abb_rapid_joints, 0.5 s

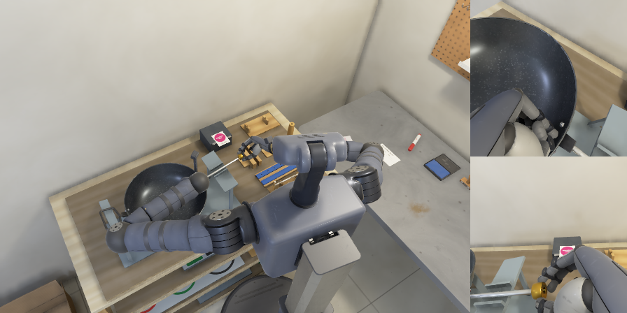R joints 47 44 -68 122 27 -49 97, 492 -13 233, 4 70 -71, 100 -2 4, 15, tips 15 30 124, 25 61 127, 6 58 124, -10 43 56, -22 41 51. L joints 52 61 -75 134 34 -80 153, 457 190 191, 34 -57 -75, -44 -80 41, 0, tips 21 -44 81, 17 -48 125, 6 -44 74, -10 -40 66, -22 -39 60. Torso joints 771. Base. Camera -412 401 1478, 57 -24 -78, -36 -93 2
T_ROB_R: MoveAbsJ [47.2,44.4,-67.5,122.4,27.0,-48.9,96.9], vmax, fine, tool0;
T_ROB_R: g_MoveTo 14.7;
T_ROB_R: Set_thumb [14.9,29.9,124.1];
T_ROB_R: Set_index [25.3,61.4,126.9];
T_ROB_R: Set_middle [6.2,57.7,124.1];
T_ROB_R: Set_ring [-10.4,42.6,55.8];
T_ROB_R: Set_little [-21.8,41.4,50.8];
T_ROB_L: MoveAbsJ [52.3,61.4,-74.9,133.7,33.6,-79.8,152.9], vmax, fine, tool0;
T_ROB_L: g_MoveTo 0.0;
T_ROB_L: Set_thumb [21.0,-44.4,80.5];
T_ROB_L: Set_index [17.5,-48.2,124.7];
T_ROB_L: Set_middle [6.3,-43.6,74.3];
T_ROB_L: Set_ring [-9.8,-40.1,66.2];
T_ROB_L: Set_little [-22.0,-38.7,59.6];
Set_torso [771.1];
Set_base [0.0,0.0,0.0];

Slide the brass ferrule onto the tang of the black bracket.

T_ROB_R: MoveAbsJ [47.0,44.1,-67.5,122.6,26.7,-49.2,97.1], vmax, fine, tool0;
T_ROB_R: g_MoveTo 0.5;
T_ROB_R: Set_thumb [19.1,41.1,121.0];
T_ROB_R: Set_index [22.3,48.5,122.8];
T_ROB_R: Set_middle [6.2,58.0,124.3];
T_ROB_R: Set_ring [-10.5,42.2,55.8];
T_ROB_R: Set_little [-21.2,41.0,51.0];
T_ROB_L: Set_thumb [20.9,-44.3,80.5];
T_ROB_L: Set_index [17.5,-48.1,124.8];
T_ROB_L: Set_middle [6.3,-44.0,74.4];
T_ROB_L: Set_ring [-9.8,-40.1,66.1];
T_ROB_L: Set_little [-22.2,-39.1,60.4];
